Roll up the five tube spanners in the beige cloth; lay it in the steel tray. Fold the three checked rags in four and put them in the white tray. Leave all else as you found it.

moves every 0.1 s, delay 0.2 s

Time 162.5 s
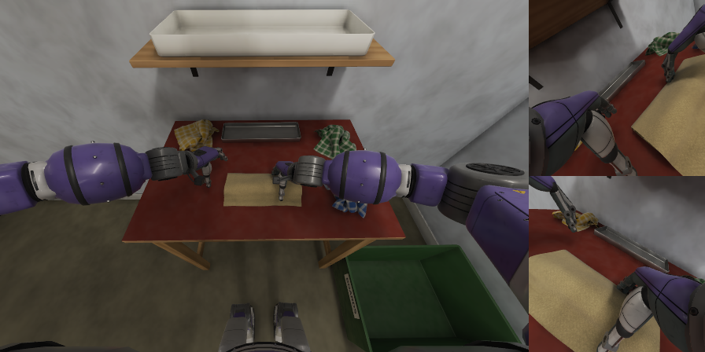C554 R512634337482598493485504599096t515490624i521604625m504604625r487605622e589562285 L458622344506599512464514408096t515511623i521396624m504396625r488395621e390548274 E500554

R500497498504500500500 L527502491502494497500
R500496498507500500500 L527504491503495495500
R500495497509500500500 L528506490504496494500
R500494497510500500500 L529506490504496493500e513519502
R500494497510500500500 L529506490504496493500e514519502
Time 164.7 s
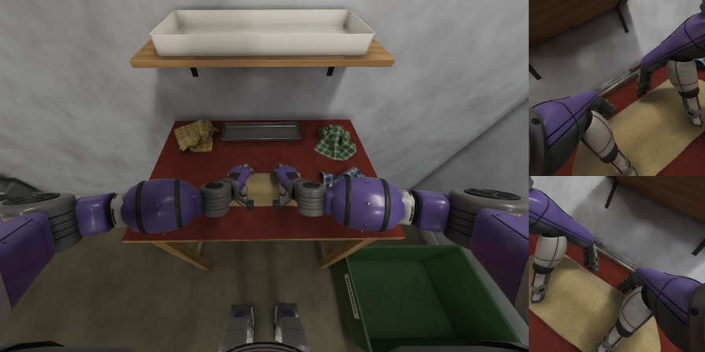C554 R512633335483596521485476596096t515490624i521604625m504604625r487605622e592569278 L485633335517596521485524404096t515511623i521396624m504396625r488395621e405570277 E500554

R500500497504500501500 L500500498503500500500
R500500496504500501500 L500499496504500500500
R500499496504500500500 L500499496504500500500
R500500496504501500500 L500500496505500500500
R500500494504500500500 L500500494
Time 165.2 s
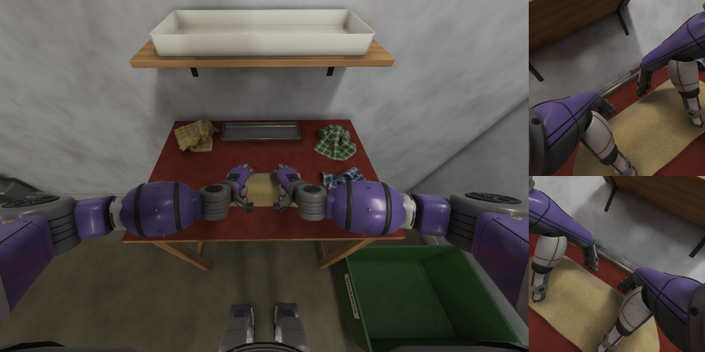C554 R512633334482595525485472595096t515490624i521604625m504604625r487605622e593570276 L485633335517595525485527405096t515509623i521396624m504396625r488395621e404571275 E500554

R500500491503500500500t500498499 L500501491502500500500t500501499
R500501490 L500501489502500500500
R499501489 L500501488t501501499
R500501488501500500500 L500501488t501500500e497501496
R500501489502500500500t500498499 L500501489501500500500t501499500e498500497
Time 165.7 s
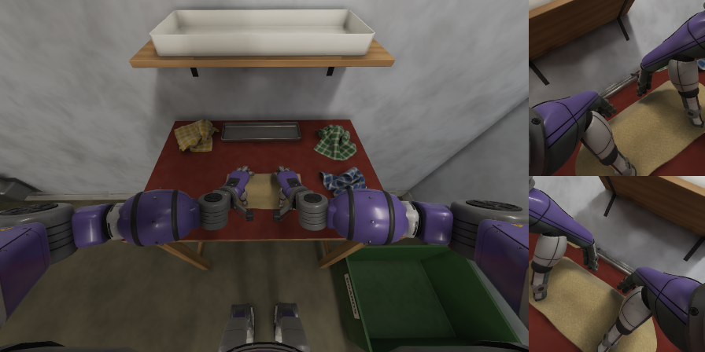C554 R512632331483594530485468593096t515490624i521604625m504604625r487605622e593572273 L485632331517594529485532406096t515508623i521396624m504396625r488395621e404572273 E500554

R500501491 L500501491
R500501493 L500501493501500499500t501500500
hold
R500501498t500498499 L501501498501500500500
hold
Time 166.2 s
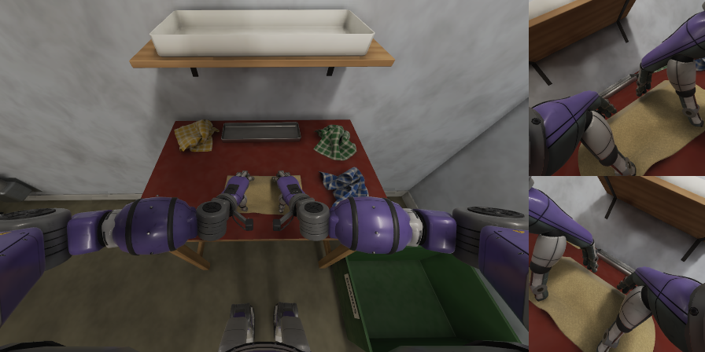C554 R512632327482593531485466593096t515490623i521604625m504604625r487605622e594573271 L485632327517594530485533407094t515505624i521396624m504396625r488395621e402573271 E500554

Rt500497499
Rt500496498 L500501500t501502500
hold
hold
R500498501499500500500 L500498501499500500500
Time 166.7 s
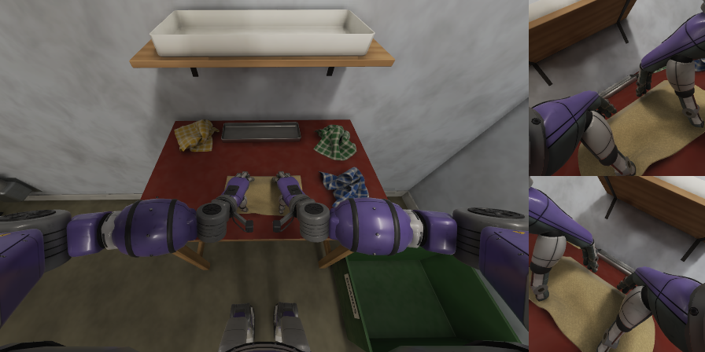C554 R512632326483593531485466593096t515489623i521604625m504604625r487605622e595573271 L485632326518593531485534407093t516504624i521396624m504396625r488395621e402573270 E500554

R500494502497500500500 L500495502497500500500
R500492505496500500500t499500500e501491509 L500492506496500500500t500502500
R500493508495500500500t500503502 L500493508495500500500t499504500
R500497510493500500500 L500496511494500500500
R500500512493500500500t500503502 L500500512493500500500
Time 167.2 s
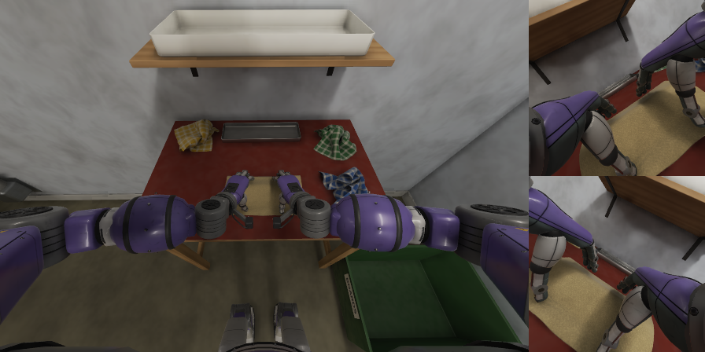C554 R512630327483595528485470594096t515486621i521604625m504604625r487605622e595572272 L485630327518595527485530406096t516506624i521396624m504396625r488395621e402572272 E500554

R500502513493500500500 L500502512493500500500t500501500
R500502513493500500500 L501502513493500500500
R500502513493500500500 L500503513493500500500
R499502512493500500500 L500502512493500500500
R499505510493500500500 L500504509493500500500
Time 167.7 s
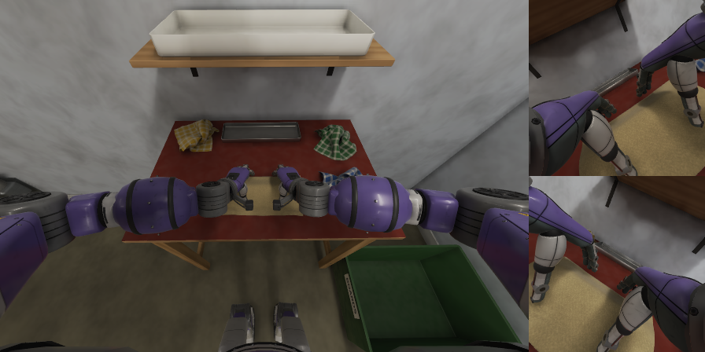C554 R512630331483597517485480597096t515490624i521604625m504604625r487605622e594568278 L485630331517597517485520403096t515510624i521396624m504396625r488395621e404568277 E500554

R500506508493500500500 L500506508493500500500e505493510
R501508506493500500500 L500509506493500500500e505494509
R500508505494500500500 L500509505493500500500
R500508504495500500500 L500507504495500500500
R500505503496500500500 L500505503496500499500
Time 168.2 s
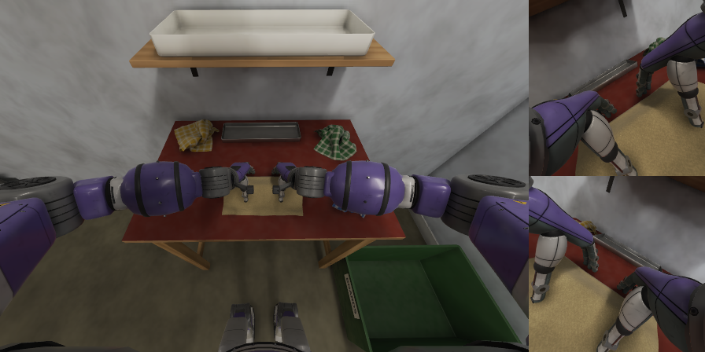C554 R512633337483598503485494599096t515490624i521604625m504604625r487605622e591565282 L485633337517598503485506401096t515511624i521396624m504396625r488395621e406565282 E500554

hold
hold
hold
Rt500507501i500493501m500494500r500495500 Lt500492501i500509501m500506500r500506500
R500501499t500513501i500488501m500489500r500490500 Lt500486501i500514501m500512500r500511500
Rt500513501i500487500m500488500r500489500 Lt500486500i500514500m500513500r500512500
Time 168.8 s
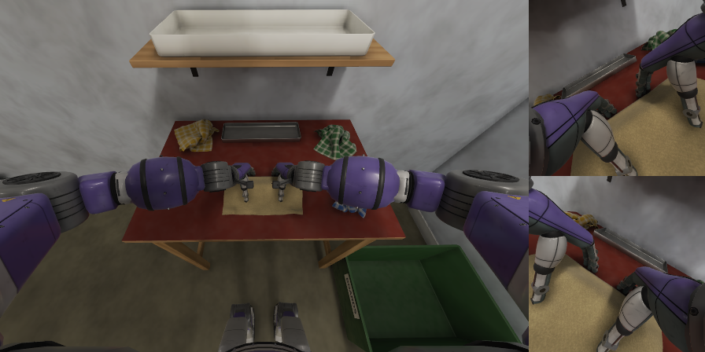C554 R512635338482598497485500599096t515490624i521604625m504604625r487605622e589564284 L485635338518598497485500401096t515511624i521396624m504396625r488395621e408564284 E500554

Ri500490499m500488500r500489500 Lt500489500i500511500m500512500r500512500
Ri500490500m500488500r500489500 Lt499489500i500512500m500512500r500512500
Rt500502498i500487500m500488500r500489500 Lt499486500i500513500m500512500r500512500
Rt500507499i500487500m500488500r500489500 Lt500487500i500512500m500512500r499512500
Rt500510500i500488500m500488500r500488500 Lt500500499i500499500m500512500r499512500
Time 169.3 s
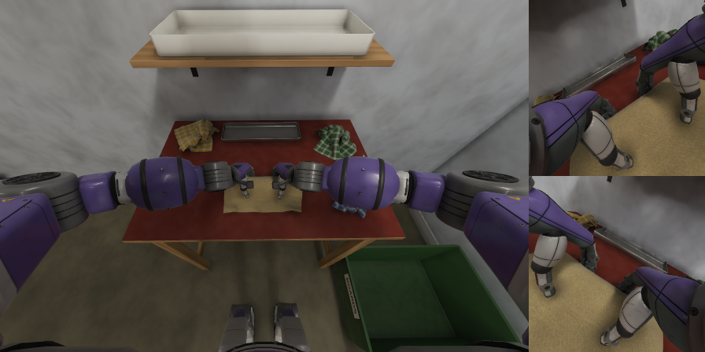C554 R512635337482598497485500599070t515503625i521588625m504588625r487589622e589565284 L485635338518598497485500401067t515495624i521413625m504413625r488412621e408564284 E500554

Rt499500500i500499500m500488500r500488500 L499502499500500501500t500497500i500501500m500501500r500502500
Rt500504500i500499500m500499499r500497500 Lt500490500i500503500m500500499r500501500
Rt500510500i499497499m500499498r500499499 Lt500484500i500507500m500500499
Rt500516500i499494499m500498498
hold
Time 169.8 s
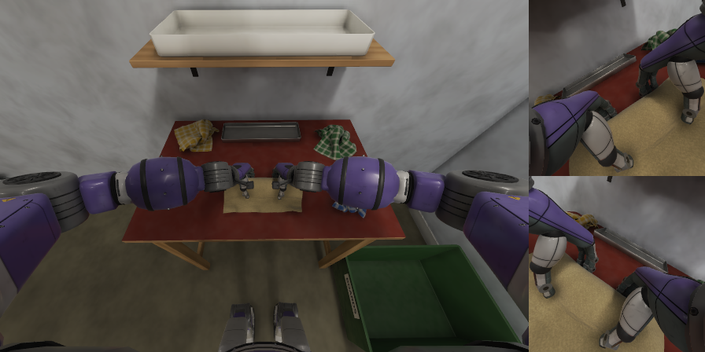C554 R512635337482598497485500599064t516500624i521581626m504577626r487574622e589565284 L485635337518598497485500401062t516495624i521417625m504418626r487421622e408564284 E500554

hold
Rr500498500
R500500499 L500501499
hold
R500501499
L500501499
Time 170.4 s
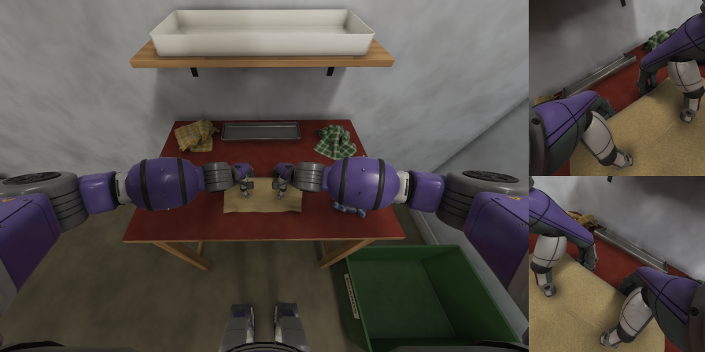C554 R512635337483598497485500599062t516503624i521581625m504579625r487576622e589565284 L485635337518598497485500401061t516494624i521417626m504418625r487421622e408564284 E500554

hold
hold
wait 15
R501499500t500517500i500492499m500495499 L500500500t500484499i500509499m500504499
R501498500t500518500i500491499 L500498500t500483499
R500496500e501495502 L500497500
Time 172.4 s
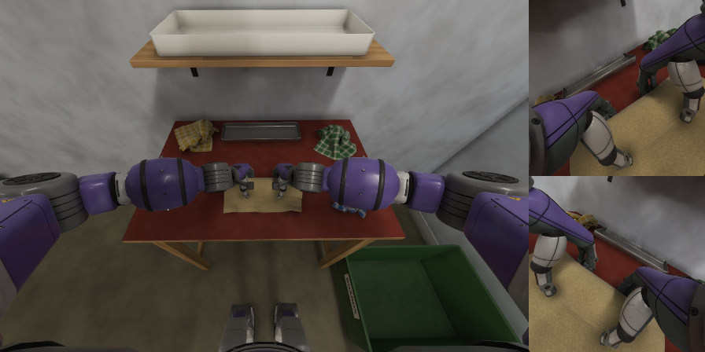C554 R512636337482598497485500599062t516503624i521581625m504579625r487576622e589565283 L485635337517598497485500401061t516494624i521417626m504418625r487420622e407564283 E500554

R500495500e501495503 L500496500t500483499r500503500
R500496500 L499496500t500483499i499509499m500505499
R501497500t500516499i500491499m500495499r500497500 L500496500t500484499i499509500m500506500r500504500
R501496500m500494499 L500495501t500484499
R501496500t500515499i500490500m500494500r500496500 L500495500t500485499i500509500m500506500r500504500
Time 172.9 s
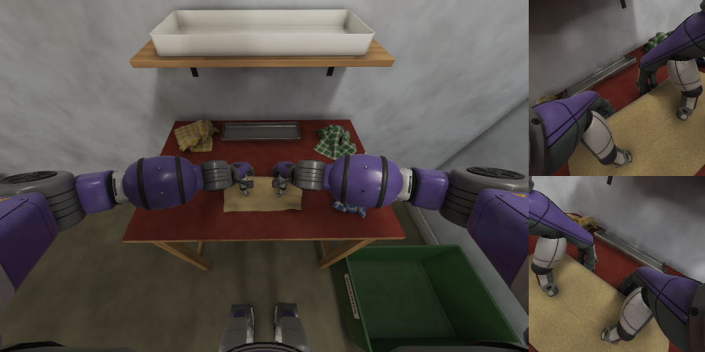C554 R511633337482598497485500599055t516508625i521579625m504578625r487575622e590563284 L485633337518598497485500401056t516490624i521419625m504419625r487422622e407564284 E500554

R501497500t499513499i499490500m500493500r500496500 L500496500t500486498i500509499m500506499r500504500
R501496501t500512498i499490499m500493500r500495500 L500496501t500488498i500510498m500507499r500505500
R501497500t500512498i499490498m500492499r500494500 L500497501t500489498i500509498m500507499r500506500
R500499500t500512498i500491498m500492499r500494500 L500498500t500490498i500507499m500507499r500505500
Rt500510499i500494500m500492499r500495500 L500499500r500504500
